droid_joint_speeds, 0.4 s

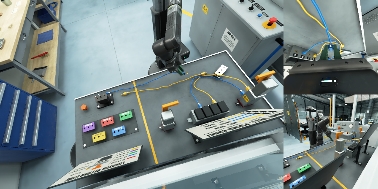R joints 33 20 77 33 80 -87, 485 -196 97, 35 42 -84, -76 65 1, 17. Torso joints 296. Base. Camera 875 -513 789, -47 4 -88, 40 90 -17

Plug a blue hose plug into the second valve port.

[-0.40, -0.04, 0.09, -0.25, -0.78, 1.27, 1.00, 0.000, 0.000, 0.000, 0.000]
